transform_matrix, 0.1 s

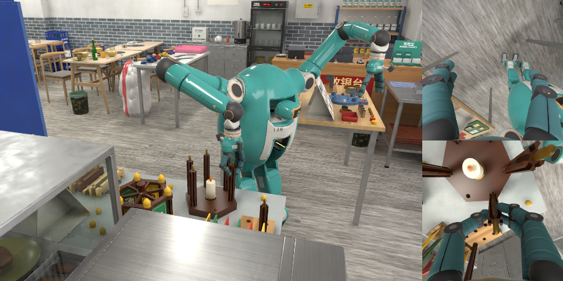R 288 -421 166, -2 2 -100, -11 99 3, 12, tips 0 -13 144, 12 16 146, -12 16 146. L 340 328 370, 0 0 -100, 0 -100 0, 126, tips 0 75 145, 12 -74 147, -12 -74 147. Base. Camera 1143 -1106 756, -76 52 -39, 57 82 0
right matrix: -0.993 -0.113 -0.019 0.288 -0.114 0.993 0.024 -0.421 0.017 0.026 -1.000 0.166; gripper: 0.012; thumb: 0.000 -0.013 0.144; index: 0.012 0.016 0.146; middle: -0.012 0.016 0.146
left matrix: 1.000 0.000 -0.002 0.340 0.000 -1.000 0.002 0.328 -0.002 -0.002 -1.000 0.370; gripper: 0.126; thumb: 0.000 0.075 0.145; index: 0.012 -0.074 0.147; middle: -0.012 -0.074 0.147
base: 0.000 0.000 0.000

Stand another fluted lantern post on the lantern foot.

right matrix: -0.993 -0.113 -0.020 0.288 -0.114 0.993 0.024 -0.420 0.017 0.026 -1.000 0.161; gripper: 0.000; thumb: 0.000 0.016 0.127; index: 0.012 -0.010 0.134; middle: -0.012 -0.010 0.134
